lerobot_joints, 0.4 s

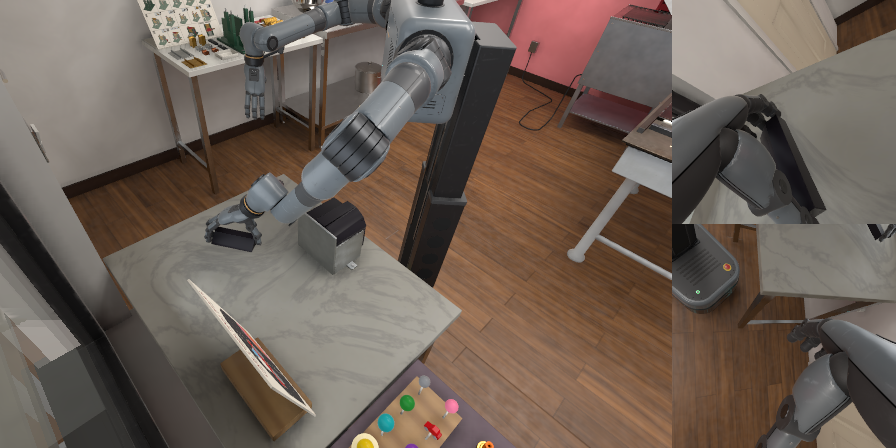R joints 43 67 -53 108 77 -76 -48, 533 -283 202, 10 -50 -86, -3 86 -50, 96, tips 17 -24 117, 31 120 115, 6 122 116, -19 121 112. L joints 53 75 -106 104 -5 -27 101, 513 282 70, 2 7 -100, -98 21 0, 96, tips 18 15 120, 30 -118 115, 6 -117 119, -19 -114 117. Torso joints 854. Base. Camera 264 1026 854, -2 -72 -69, -100 -2 6
{"right_j1.pos": 42.8, "right_j2.pos": 67.2, "right_j3.pos": -53.0, "right_j4.pos": 107.7, "right_j5.pos": 76.6, "right_j6.pos": -76.0, "right_j7.pos": -48.4, "right_grip.pos": 100, "right_thumb_x.pos": 17.3, "right_thumb_y.pos": -24.3, "right_thumb_z.pos": 116.6, "right_index_x.pos": 30.6, "right_index_y.pos": 119.7, "right_index_z.pos": 114.6, "right_middle_x.pos": 5.6, "right_middle_y.pos": 121.7, "right_middle_z.pos": 115.6, "right_ring_x.pos": -19.4, "right_ring_y.pos": 120.8, "right_ring_z.pos": 112.3, "left_j1.pos": 53.2, "left_j2.pos": 75.2, "left_j3.pos": -105.9, "left_j4.pos": 103.9, "left_j5.pos": -4.6, "left_j6.pos": -27.5, "left_j7.pos": 101.2, "left_grip.pos": 100, "left_thumb_x.pos": 17.9, "left_thumb_y.pos": 14.8, "left_thumb_z.pos": 119.8, "left_index_x.pos": 30.5, "left_index_y.pos": -118.1, "left_index_z.pos": 114.7, "left_middle_x.pos": 5.6, "left_middle_y.pos": -117.1, "left_middle_z.pos": 119.0, "left_ring_x.pos": -18.7, "left_ring_y.pos": -113.8, "left_ring_z.pos": 117.0, "t1.pos": 854.4, "forward.pos": 0.0, "left.pos": 0.0, "turn_left.pos": 0.0}

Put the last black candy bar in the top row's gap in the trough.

{"right_j1.pos": 42.8, "right_j2.pos": 67.3, "right_j3.pos": -52.9, "right_j4.pos": 107.9, "right_j5.pos": 76.6, "right_j6.pos": -76.0, "right_j7.pos": -48.4, "right_grip.pos": 100, "right_thumb_x.pos": 17.0, "right_thumb_y.pos": -27.7, "right_thumb_z.pos": 114.5, "right_index_x.pos": 31.0, "right_index_y.pos": 120.6, "right_index_z.pos": 114.2, "right_middle_x.pos": 5.6, "right_middle_y.pos": 121.7, "right_middle_z.pos": 115.5, "right_ring_x.pos": -19.3, "right_ring_y.pos": 120.0, "right_ring_z.pos": 112.9, "left_j1.pos": 55.5, "left_j2.pos": 74.3, "left_j3.pos": -106.5, "left_j4.pos": 101.8, "left_j5.pos": -4.3, "left_j6.pos": -21.0, "left_j7.pos": 96.2, "left_grip.pos": 100, "left_thumb_x.pos": 18.0, "left_thumb_y.pos": -2.0, "left_thumb_z.pos": 123.9, "left_index_x.pos": 30.5, "left_index_y.pos": -110.1, "left_index_z.pos": 118.1, "left_middle_x.pos": 5.6, "left_middle_y.pos": -107.3, "left_middle_z.pos": 121.1, "left_ring_x.pos": -18.8, "left_ring_y.pos": -113.8, "left_ring_z.pos": 116.9, "t1.pos": 854.4, "forward.pos": 0.0, "left.pos": 0.0, "turn_left.pos": 0.0}
